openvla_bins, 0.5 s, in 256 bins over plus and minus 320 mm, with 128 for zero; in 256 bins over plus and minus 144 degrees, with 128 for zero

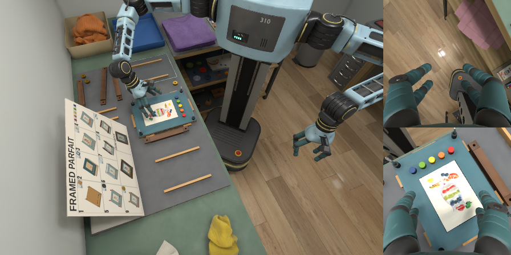R -181 -114 1001, 47 54 70, -16 83 -53, 112, tips 19 -66 131, 19 66 131, -19 66 131, -19 -66 131. L 421 90 781, -5 69 72, -96 -23 15, 56, tips 19 36 131, 19 -36 131, -19 -36 131, -19 36 131. Base. Camera 1636, -1 -54 -84

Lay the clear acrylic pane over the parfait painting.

128 128 128 128 128 128 255 128 128 128 128 128 128 128 128 128 128 128 128 128 128 128 128 128 128 128 128 128 128 128 128 128 128 128 128 128 128 128 129 128 118
